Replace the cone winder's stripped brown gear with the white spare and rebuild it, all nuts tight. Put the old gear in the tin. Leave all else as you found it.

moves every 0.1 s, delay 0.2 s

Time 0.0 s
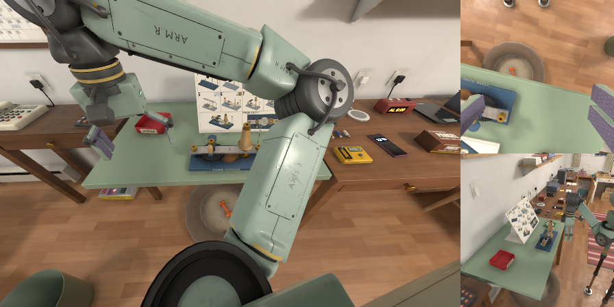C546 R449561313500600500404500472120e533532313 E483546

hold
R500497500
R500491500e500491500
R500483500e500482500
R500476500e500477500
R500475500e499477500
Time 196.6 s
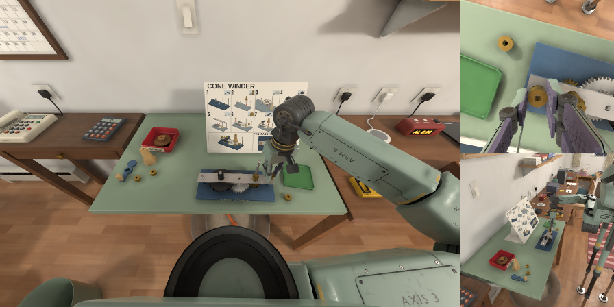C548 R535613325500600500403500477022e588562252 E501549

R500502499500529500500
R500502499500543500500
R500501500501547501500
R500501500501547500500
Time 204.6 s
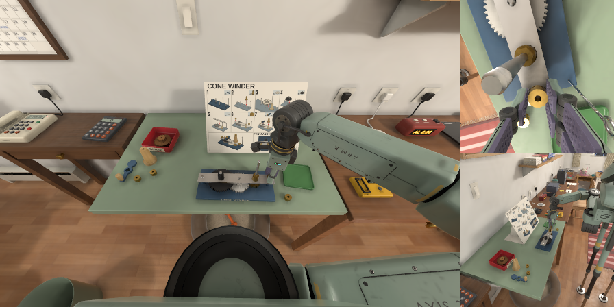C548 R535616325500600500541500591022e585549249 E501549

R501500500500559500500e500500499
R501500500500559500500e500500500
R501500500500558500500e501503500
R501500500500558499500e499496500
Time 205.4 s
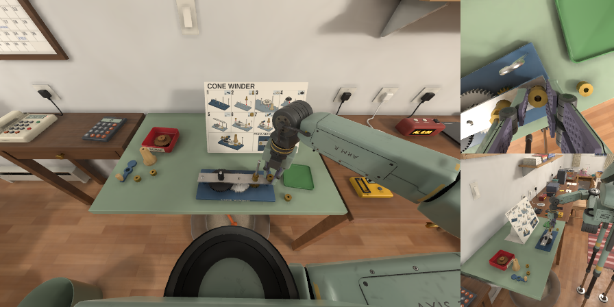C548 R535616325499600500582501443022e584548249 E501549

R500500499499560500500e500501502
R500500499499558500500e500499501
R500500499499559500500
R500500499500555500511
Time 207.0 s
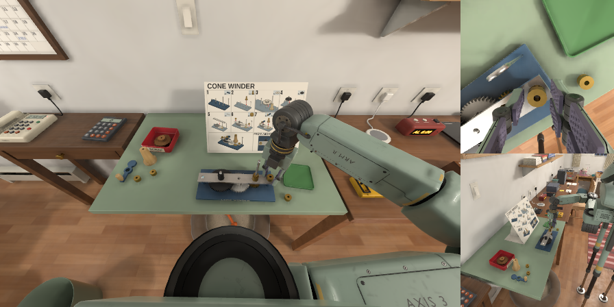C548 R535616325500600500585500448033e587559251 E501549

R500500500500440500500
R500501500500440500500
R500501500500442500500e500501501
R500500500500441500500
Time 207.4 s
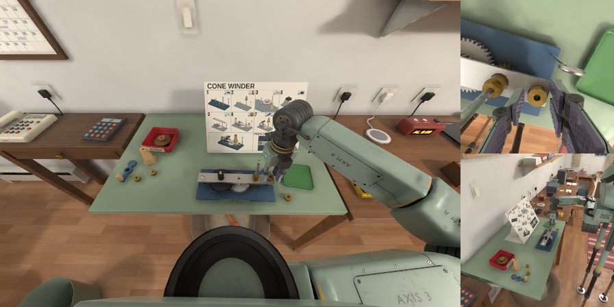C548 R535616325499600500595501532033e588567253 E501549

R500499500500442499500e501505502
R500500500500441500500e500497499
R500500500500440500500e500495498
R500500500500441500500
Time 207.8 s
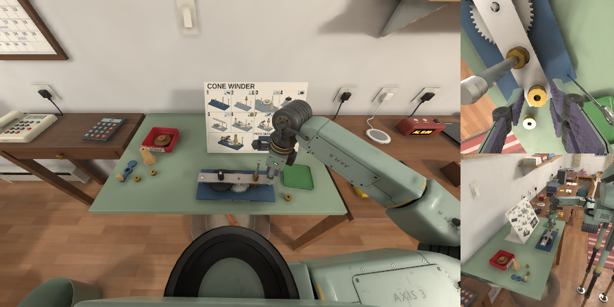C548 R535616325500600500535500594033e588569253 E501549

R500500500500441500500e500498499
R500501500500442500500e500495497
R500500500500441500500
R500500500500441500500e500500500
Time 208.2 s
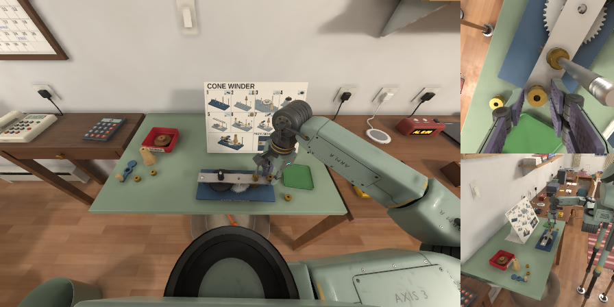C549 R535616325500600500450500587033e588568253 E501549

R500500500500441500500e500495498
R500500500500442500500
R500500500500442500500
R500500500500446500483
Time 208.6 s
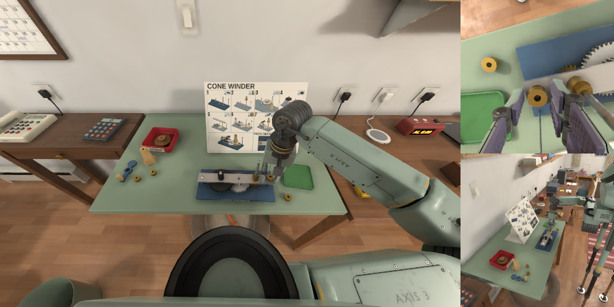C548 R535616325500600500401500517033e588568253 E501549

R500500500500466500500
hold
R500500500
hold
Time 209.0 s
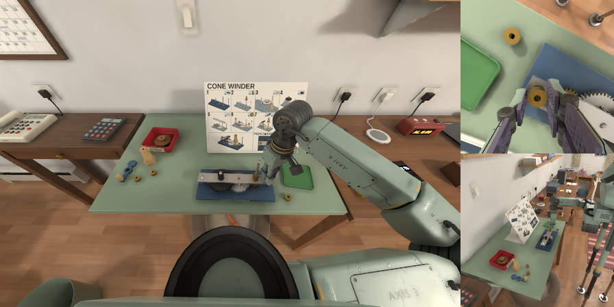C548 R535616325500600500410500455023e589573254 E501549

hold
R499500500500524500493
R499500500500549500504
R499500500500559500500
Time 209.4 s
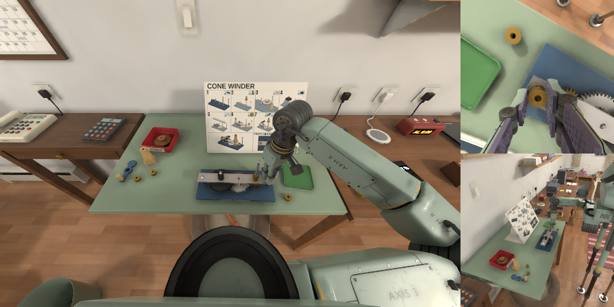C548 R535616325500600500409500459022e589573254 E501549

R499500500500558500500
R500500500500558500500
R500500500500559500500
R500500500500558500500
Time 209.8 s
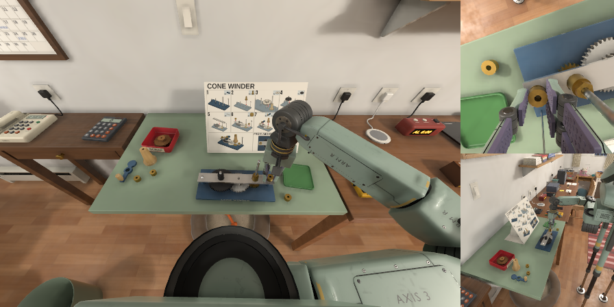C548 R535616325500600500410500543022e588567253 E501549

R500500501500558500500
R500500501500559500500
R500500501500559500500
R500500501500560500500e494475496
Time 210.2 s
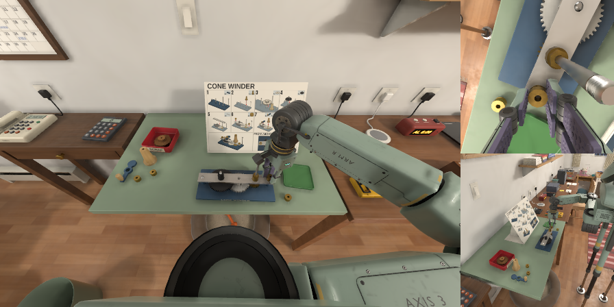C548 R535616325500600500475500597022e587560251 E501549

R500500501500560500500
R500500501500559500500e495485498
R501500500500559500500e498496499
R501500500500560500500e498496500
